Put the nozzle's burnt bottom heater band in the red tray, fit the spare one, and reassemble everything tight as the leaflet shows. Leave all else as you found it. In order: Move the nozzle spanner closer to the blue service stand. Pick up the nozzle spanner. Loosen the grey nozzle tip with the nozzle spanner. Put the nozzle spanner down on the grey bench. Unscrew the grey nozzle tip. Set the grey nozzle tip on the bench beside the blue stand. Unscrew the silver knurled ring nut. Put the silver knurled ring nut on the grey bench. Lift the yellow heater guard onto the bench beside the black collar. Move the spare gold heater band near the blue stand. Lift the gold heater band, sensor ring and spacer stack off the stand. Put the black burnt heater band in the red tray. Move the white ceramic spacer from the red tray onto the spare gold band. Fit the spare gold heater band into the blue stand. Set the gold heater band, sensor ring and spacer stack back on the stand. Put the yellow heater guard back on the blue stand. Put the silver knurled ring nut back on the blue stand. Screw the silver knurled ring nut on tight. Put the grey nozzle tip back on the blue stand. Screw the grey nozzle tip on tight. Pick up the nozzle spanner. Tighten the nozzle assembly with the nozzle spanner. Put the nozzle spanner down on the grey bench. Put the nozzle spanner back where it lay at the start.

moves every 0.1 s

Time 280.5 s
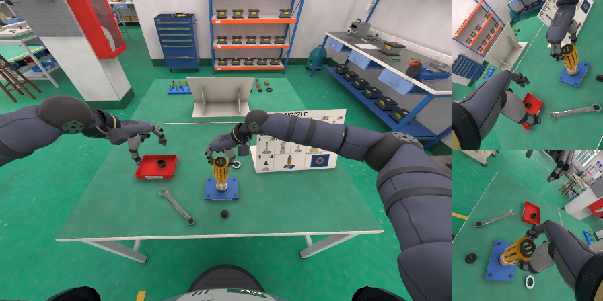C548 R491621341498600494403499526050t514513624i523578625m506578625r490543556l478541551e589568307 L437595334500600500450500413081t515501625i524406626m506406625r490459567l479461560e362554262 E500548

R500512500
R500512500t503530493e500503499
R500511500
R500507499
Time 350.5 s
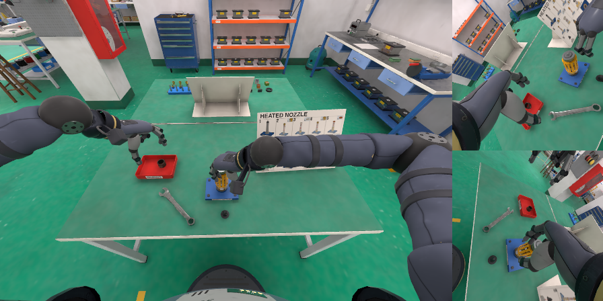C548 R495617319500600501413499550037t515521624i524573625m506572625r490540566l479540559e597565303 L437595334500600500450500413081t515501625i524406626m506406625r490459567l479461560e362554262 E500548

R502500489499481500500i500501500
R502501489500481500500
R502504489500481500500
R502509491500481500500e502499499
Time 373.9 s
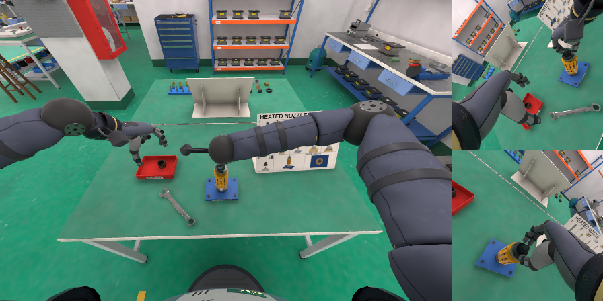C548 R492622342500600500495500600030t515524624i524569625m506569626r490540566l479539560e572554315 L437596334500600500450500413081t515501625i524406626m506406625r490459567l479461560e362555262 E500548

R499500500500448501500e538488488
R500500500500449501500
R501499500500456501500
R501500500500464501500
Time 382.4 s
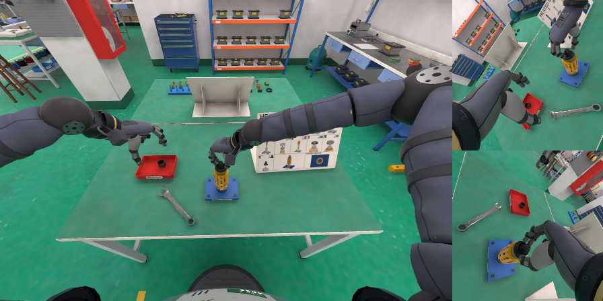C548 R492622341500600499413501549031t515524624i524569625m506570625r490540566l479539560e581536310 L437595334500600500450500413081t515501625i524406626m506406625r490459567l479461560e362555262 E500548

R499499501500477500500e508516500
R500500501500475500500e518539500
R502501500500474501500e516549500
R502500500500474501500e509546500
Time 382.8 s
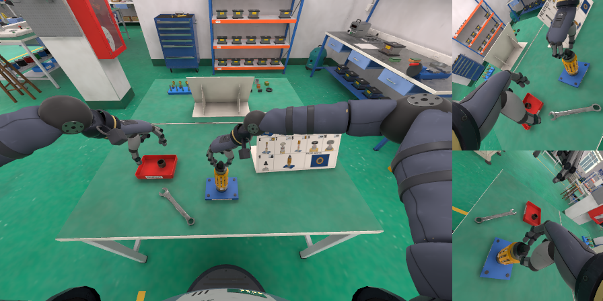C548 R492621342500600500401500515031t515524624i524569625m506570625r490540566l479539560e585547310 L437595334500600500450500413081t515501625i524406626m506406625r490459567l479461560e362554262 E500548

R500500500500468500500e498548501
R499500500500459500500
R499501500500452500500
R499500500500449500500
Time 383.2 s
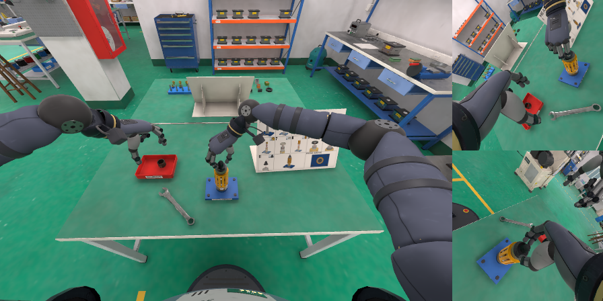C548 R492621342500600499410499456031t515524624i524569625m506570625r490540566l479539560e579563312 L437595334500600500450500413081t515501625i524406626m506406625r490459567l479461560e362554262 E500548

R500500500500447500500
R500500500501447500500e447498510
R499500499501457499500
R499499500501477499500
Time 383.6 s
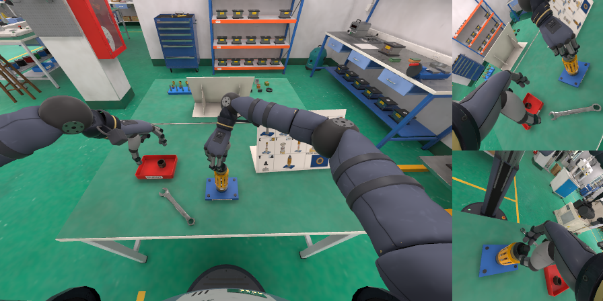C548 R492622341499600499457499410031t515524624i524569625m506570625r490540566l479539560e560565316 L437595334500600500450500413081t515501625i524406626m506406625r490459567l479461560e362554262 E500548

hold
hold
Rt500504500i500496500m500495500
hold
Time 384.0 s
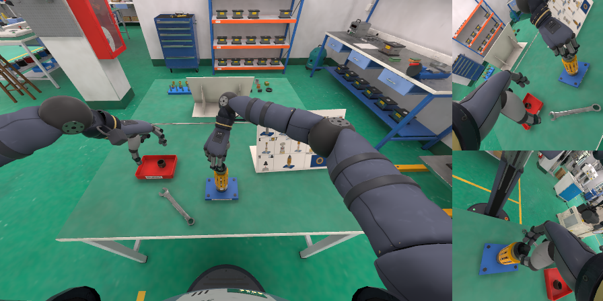C548 R492621342499600500459499409027t515526624i524567625m506567625r490540566l479539560e557565316 L437595334500600500450500413081t515501625i524406626m506406625r490459567l479461560e362554262 E500548

Rt500504500i500496500m500495500
Rt500503500i500496500m500495500
Rt500503500i500496500m500495500
Rt500503500i500496500m500495500
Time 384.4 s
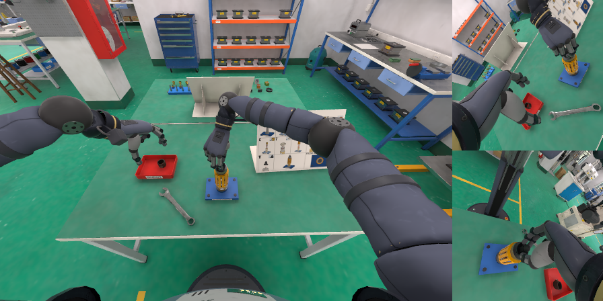C548 R492621342500600500459500409018t515530624i524562625m506562626r490540566l479539560e557565316 L437595334500600500450500413081t515501625i524406626m506406625r490459567l479461560e362554262 E500548

R501500500t500503500i500495500m500499499
Rt500504500i499500500m500500499
Rt500502499i499499499m500496498
Rt501509497i499495498m500492497r500500498l500500498
Rt501512496i499492498m500490497r500500497l501500497
Rt501512496i499492498
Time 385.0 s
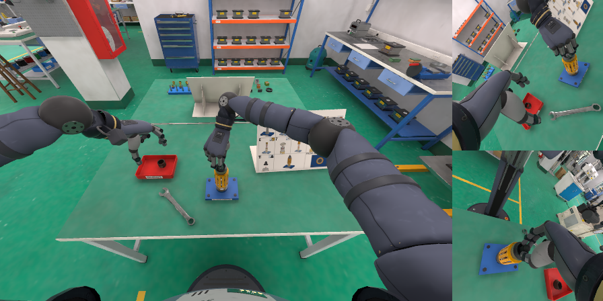C548 R492622342500600500459500409014t515532624i524561625m506561625r490540565l479539558e558565316 L437595334500600500450500413081t515501625i524406626m506406625r490459567l479461560e362554262 E500548

R501500500500510500500t502514496r500500497l501500497
R501500500500531500500t502516495i498492497m499490496r500500497
R501500500500547500500t502517494i498491497l500500498e548500493
R502500500500553500500r500500497l500500498
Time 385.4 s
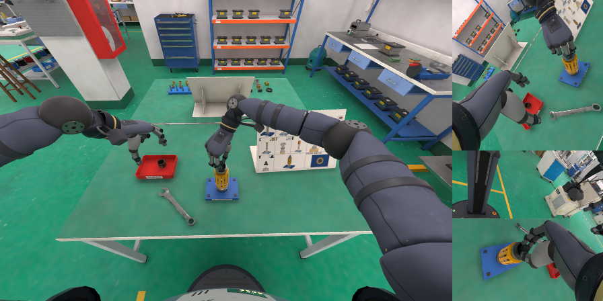C548 R492622341500600500427500431012t514533623i524560625m506559625r491540561l479539555e569565315 L437595334500600500450500413081t515501625i524406626m506406625r490459567l479461560e362554262 E500548

R501500500500553500500l500500498
R501500500500551501500e539485489
R500500500500547501500t505516495r499501498l500501498e528466492
R500500500500537501500e512455497 Le499497500
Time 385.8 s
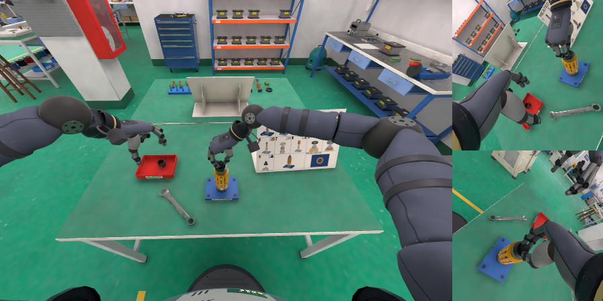C548 R492622342500600500400500498011t513534623i524560625m506558625r490540559l479539553e585558311 L437595334500600500450500413081t515501625i524406626m506406625r490459567l479461560e362554263 E500548

R500500500500529501500e500453499
R500500500500525500500i498490496r500501498l500501499
R500500500500524500500e488459499
R500500499500524500500
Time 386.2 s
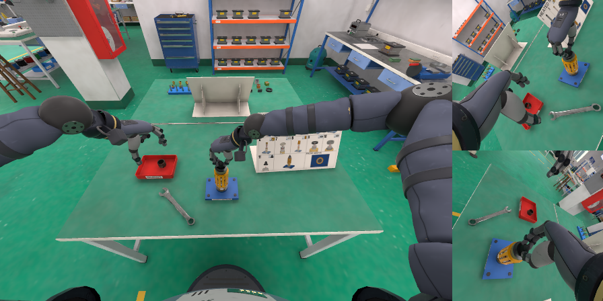C548 R492622342500600500407500536011t513533623i524560625m506558625r490541557l478541551e583540310 L437595334500600500450500413081t515501625i524406626m506406625r490459567l479461560e362554262 E500548

R501500499500524500500t505516495m500493497r500502499l500501500
R500500499500524500500
R500500499500524500500e499508502
R500500499500527500500
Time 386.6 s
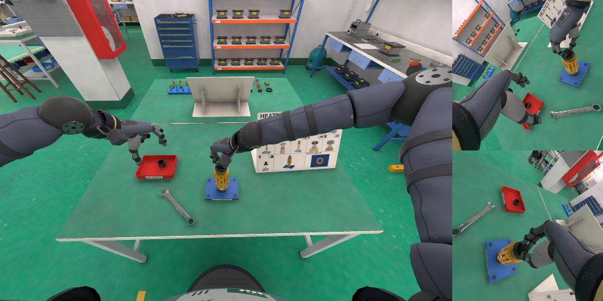C548 R492622341500600500425499566011t514534623i524560625m506558625r490543556l478542551e581537310 L437595334500600500450500413081t515501625i524406626m506406625r490459567l479461560e362554262 E500548

R500500500500538500500
R500500500500549500500e477515510
R499500500500554500500
R499500500500555500500e456508511
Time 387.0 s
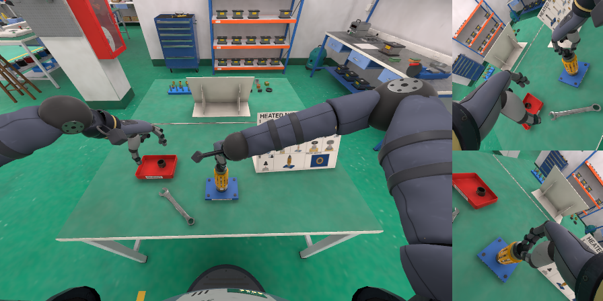C548 R492622342499600500479499598011t514533624i524560625m506557625r490543556l478542551e572543314 L437595334500600500450500413081t515501625i524406626m506406625r490459567l479461560e362554263 E500548

R499500501500555500500
R499500501500555499500
R500500501499555499500t506517494m500495497e456515504
R500500501499550499500t504513496i499494498m500496498
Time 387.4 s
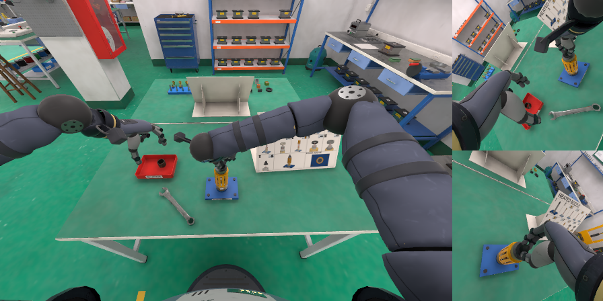C548 R492621342499600501555500583011t514533624i524560625m506557625r490543556l478542551e554547317 L437594334500600500450500413081t515501625i524406626m506406625r490459567l479461560e362554263 E500548

R500500500500531499500t501504499i500498500m500499500
Rt500499500i500501500m500501500
R500500501499502500500t501498500i500502500m500502500
Rt501497500i500504500m500503500
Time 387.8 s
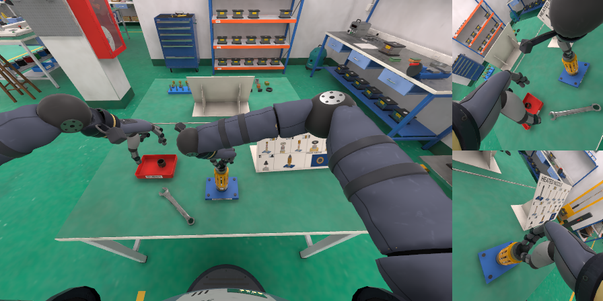C548 R492621342500600501576499565015t512530624i524561625m506559625r490543556l478542551e548550317 L437594334500600500450500413081t515501625i524406626m506406625r490459567l479461560e362554263 E500548

R500500500t501496500i500505500m500505500
Rt502494500i500506500m500509500r500499502l500500503
Ri500505500r500498506l500499504
Rt501498500r500499504l501498506
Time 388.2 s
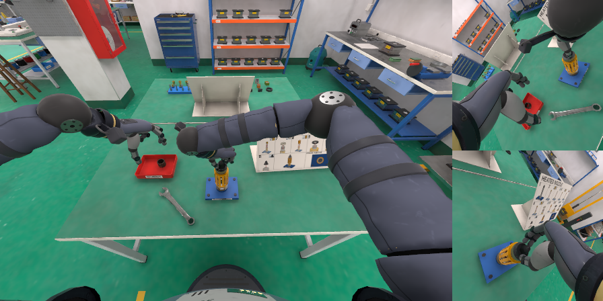C548 R492621342500600501576499565028t514524624i524567625m506567625r490542558l478541554e549550317 L437594334500600500450500413081t515501625i524406626m506406625r490459567l479461560e362554262 E500548

Rr500497504
Rr500498504l500500502
Rl500500502
hold
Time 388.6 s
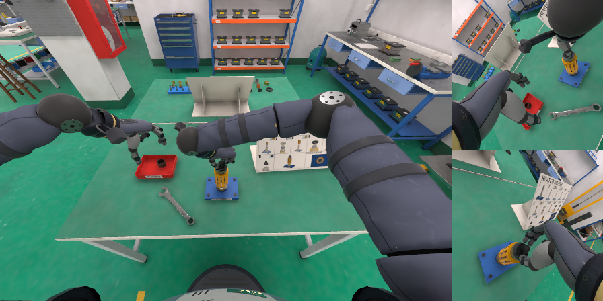C548 R492621342500600500576499565030t514524624i524569625m506569625r490539564l478540558e548550317 L437594334500600500450500413081t515501625i524406626m506406625r490459567l479461560e362554263 E500548

Rr500501502
hold
R500500500500495500500l500499501
R500500500500475500500
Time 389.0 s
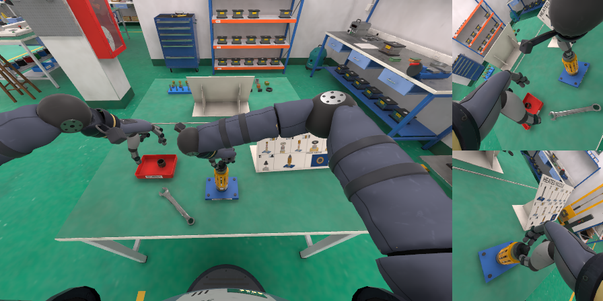C548 R492621342500600500571500570030t514524624i524569625m506569625r490540566l478539559e549550317 L437594334500600500450500413081t515501625i524406626m506406625r490459567l479461560e362554262 E500548

R500500500500456500500e532483499
R501500500500447501500l501500500
R502499499500445501500e546484494
R501500499500444500500
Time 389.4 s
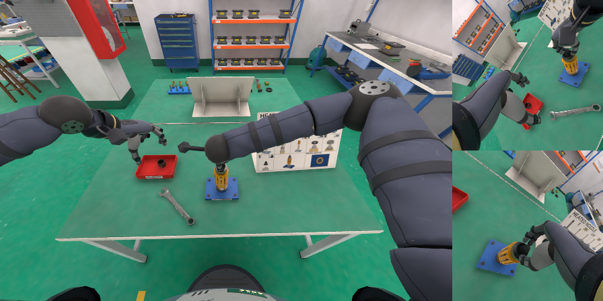C548 R492622342500600500512500599030t514524624i524569625m506569625r490540566l479539560e564544316 L437595334500600500450500413081t515501625i524406626m506406625r490459567l479461560e362554263 E500548

R500500500500444500500e546489489
R500500500500446501500
R501499500500450501500e528487489
R501499500500461501500
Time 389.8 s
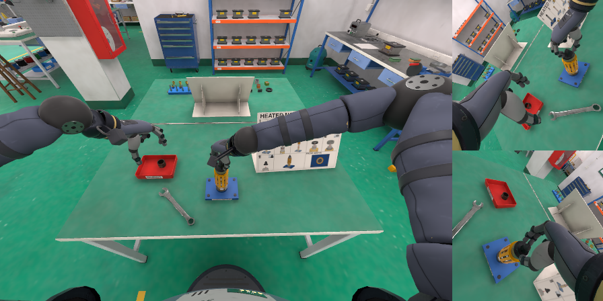C548 R492622341501600500433500574030t514524624i524569625m506569625r490540566l479539560e579539311 L437595334500600500450500413081t515501625i524406626m506406625r490459567l479461560e362554262 E500548

R500498501500472501500
R499499501499477501500e493478497
R500500501499479501500
R500499502500480500500
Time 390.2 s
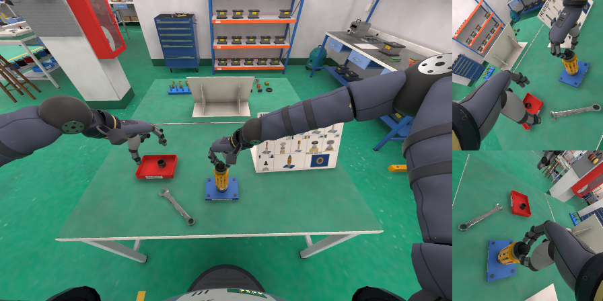C548 R492622341500600499412500547030t514524624i524569625m506569625r490540566l479539560e578531310 L437595334500600500450500413081t515501625i524406626m506406625r490459567l479461560e362554262 E500548

R500500501501479500500e511517501
R500500500501477500500e521541502
R502501500500475500500e521551501
R501500500500475500500e511549501
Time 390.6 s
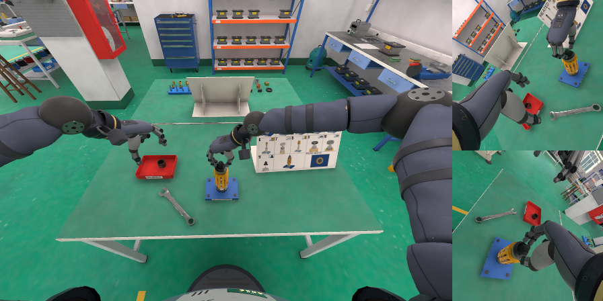C548 R492622342500600500401500515030t514524624i524569625m506569625r490540566l479539560e584545310 L437595334500600500450500413081t515501625i524406626m506406625r490459567l479461560e362554262 E500548

R500500500500472500500e502546501
R500500500500462500500e490544503
R500500500500452500500
R499500500500447500500
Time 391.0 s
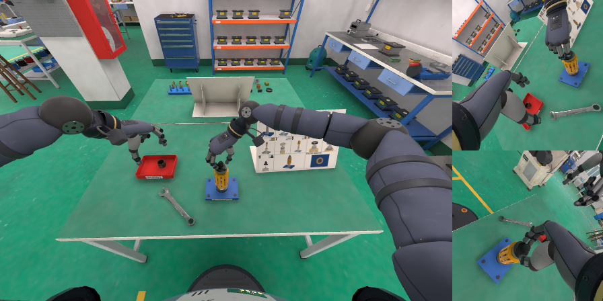C548 R492622342500600500409500457030t514524624i524569625m506569625r490540566l479539560e580562312 L437595334500600500450500413081t515501625i524406626m506406625r490459567l479461560e362554262 E500548

R499501500500445500500
R499500500500444500500e443500511
R499500500500444499500
R499499500501444499500
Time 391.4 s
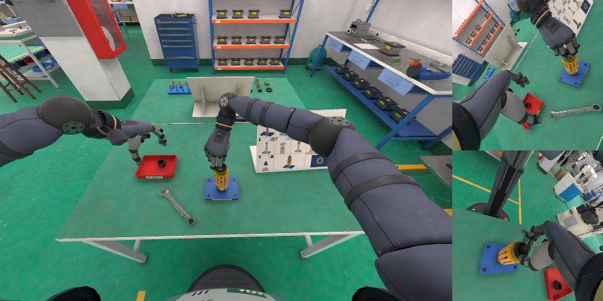C548 R492622341499600499469499405030t514524624i524569625m506569625r490540566l479539560e558565316 L437595334500600500450500413081t515501625i524406626m506406625r490459567l479461560e362554262 E500548

R500500499501444499500e444492500
R500500500501444498500
R500499501502448498500
R500499501502467498500
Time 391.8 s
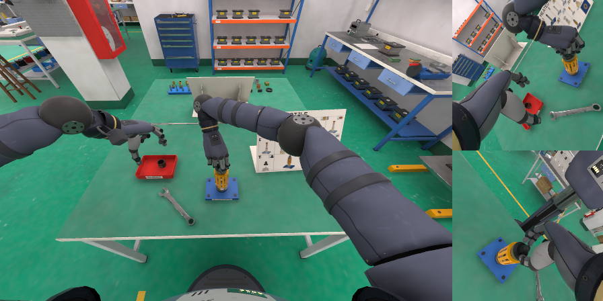C548 R492622341499600499543499410030t514524624i524569625m506569625r490540566l479539560e538562315 L437595334500600500450500413081t515501625i524406626m506406625r490459567l479461560e362554262 E500548

R501499501501487499500
hold
Rt501503500i500497500m500496500
Rt501504500i500496500m500495500
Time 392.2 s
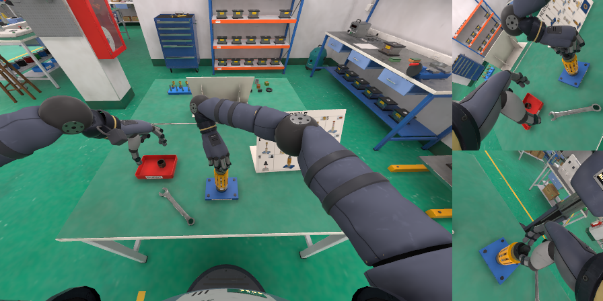C548 R492622341500600499547499412027t515526624i524567625m506567625r490540566l479539560e536562315 L437595334500600500450500413081t515501625i524406626m506406625r490459567l479461560e362554262 E500548

Rm500495500
Rt500503500i500496500m500495500
Rt500503500i500496500m500495500
Ri500496500m500495500
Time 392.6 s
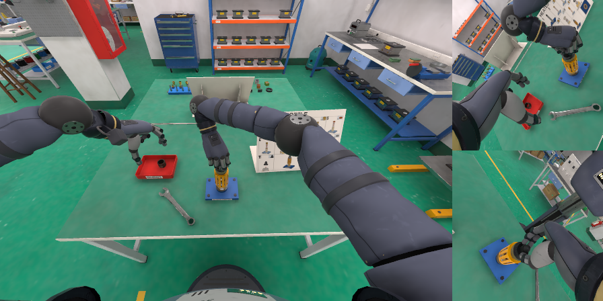C548 R492622341500600499547499412017t515530624i524562625m506561626r490540566l479539560e536562315 L437595334500600500450500413081t515501625i524406626m506406625r490459567l479461560e362554262 E500548

Rt500503501i500496501m501500500
Rt500501500i500496500
Rt500498500
Rt500507498i499496498m499494498l500500499
Rt501513496i498494497m499491497r500500497l500500497
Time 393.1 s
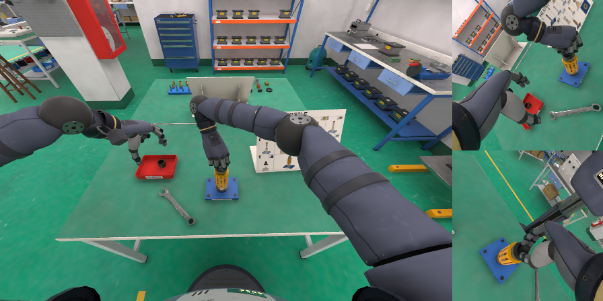C548 R492622341500600499547499412015t515531624i524560625m506561625r490540566l479539559e536561315 L437595334500600500450500413081t515501625i524406626m506406625r490459567l479461560e362554263 E500548

Ri498494498
R500500501500504500500t501513496i499493498r500500497l501500497
R500500500500523500500i499493498r500500497l501501498e511501502
R501500500501544500500r500500497l501501498
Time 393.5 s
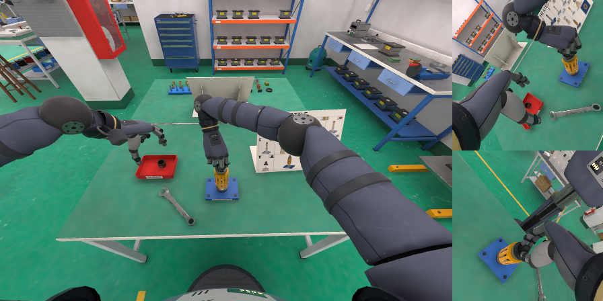C548 R492622342501600500526500403013t514532624i524560625m506559625r490540561l479540555e538562316 L437595334500600500450500413081t515501625i524406626m506406625r490459567l479461560e363555263 E500548

R501500500500554500500r500500497l500500498e542506504
R501500500500556500500t503514496i498492497m500493497r500500497l500500498
R501500500500557500500t505516495i498491497m500492496l500500498e558505499
R501500501500557501500t505518495i498490497m500491496r500501498l500501498
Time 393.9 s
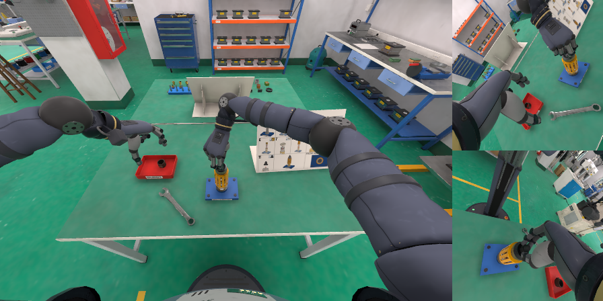C548 R492622341501600500447500415012t513533623i524559625m506559625r491540558l479540553e558564316 L437595334500600500450500413081t515501625i524406626m506406625r490459567l479461560e362554262 E500548

R501500501500557501500e561500490
R501500500500556501500t505517494i498490496r499501499l500501499
R501500500500551501500m499490496r499501499l500501499e547489487
R501500500501546501500e535477490
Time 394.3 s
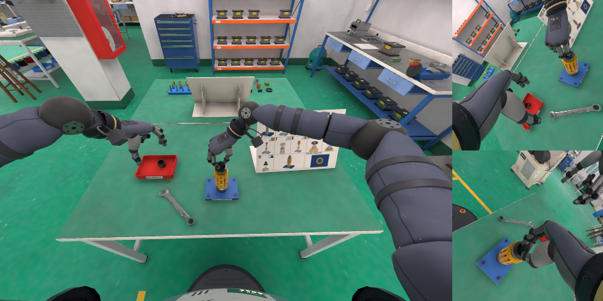C548 R491622342500600499403500477011t513533623i525560625m506559625r490541557l478541551e580563312 L437595334500600500450500413081t515501625i524406626m506406625r490459567l479461560e362554262 E500548

R501500500501541500500
R501500500500535500500t505516494i497489496r500502499
R501500500500530500500e504472498
R500500500501528500500
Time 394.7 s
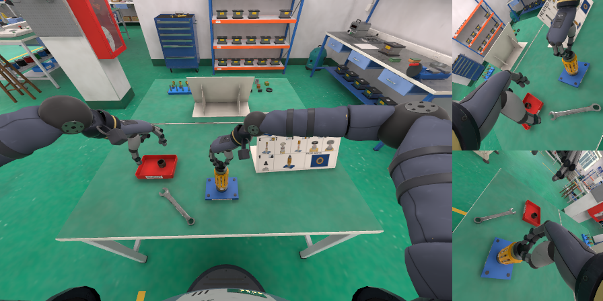C548 R492622342500600499404500527011t514533623i524560625m506558625r490543556l478542551e586551310 L437595334500600500450500413081t515501625i524406626m506406625r490459567l479461560e362554262 E500548

R501500499501527500500e494470500
R501500499500527500500
R501500499499528500500
R500500499500529500500
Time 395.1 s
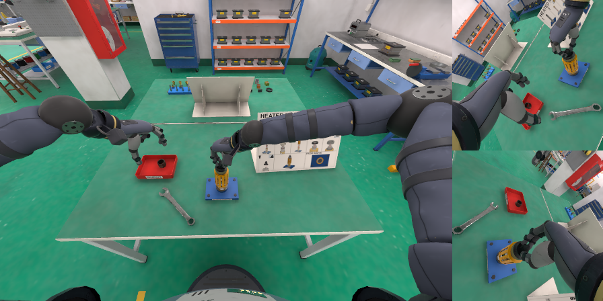C548 R492622342500600500422500562011t514533623i524560625m506558625r490543556l478542551e585544310 L437595334500600500450500413081t515501625i524406626m506406625r490459567l479461560e362554262 E500548

R500500499500533500500
R500500499500542500500e482511508
R500500500500551500500
R500500500500555500500e461510512
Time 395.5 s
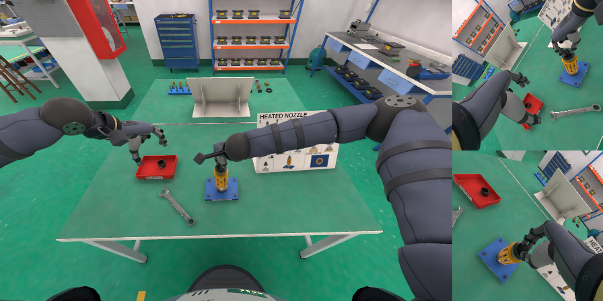C548 R492623342499600500475499597011t515533623i524560625m506557625r490543556l478542551e578549313 L437596334500600500450500413081t515501625i524406626m506406625r490459567l479461560e362554262 E500548

R500500500500556499500
R500499500500557499500
R500499500499558499500t505518494m500494496e450513507
R500500500499557499500
